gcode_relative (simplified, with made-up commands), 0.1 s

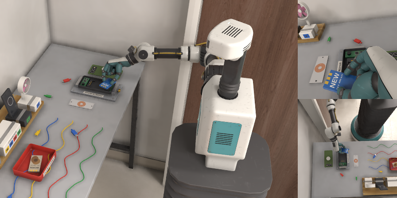R 492 -455 945, 26 65 -71, 93 -37 0, 16, tips 15 25 124, 16 67 125, 7 45 63, -10 43 56, -22 42 51. Base. Camera 182 1122 2230, 5 -75 -65, -99 -13 7

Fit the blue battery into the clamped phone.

G91 G1 X2.5 Y-0.9 Z0.2 A-0.4 B0.3 C-3.0 S1.2
